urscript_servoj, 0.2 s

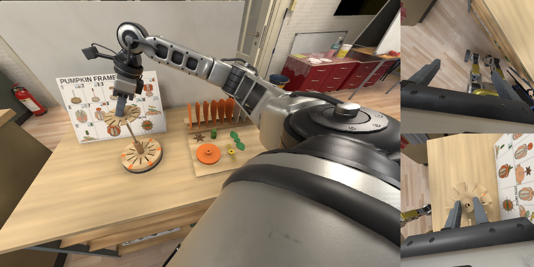R joints 75 45 -58 95 -92 83 -15, 521 -151 257, 24 44 -87, 88 -48 1, 25. L joints 108 71 -78 134 -65 106 -112, 280 250 302, 0 0 -100, 0 -100 0, 110. Torso joints 448. Base. Head -48 45. Camera 95 -60 504, 47 -52 -71, -74 -67 0
servoj([1.3080, 0.7807, -1.0133, 1.6604, -1.6029, 1.4429, -0.2584]) # right
rq_move(197) # right
servoj([1.8821, 1.2338, -1.3529, 2.3417, -1.1263, 1.8542, -1.9576]) # left
rq_move(0) # left
set_torso([0.448])
set_base([0.000, 0.000, 0.0000])
set_head([-0.8356, 0.7867])

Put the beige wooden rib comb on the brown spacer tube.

servoj([1.2979, 0.7817, -1.0188, 1.6629, -1.6114, 1.4341, -0.2566]) # right
rq_move(255) # right
set_base([0.000, 0.000, -0.0002])
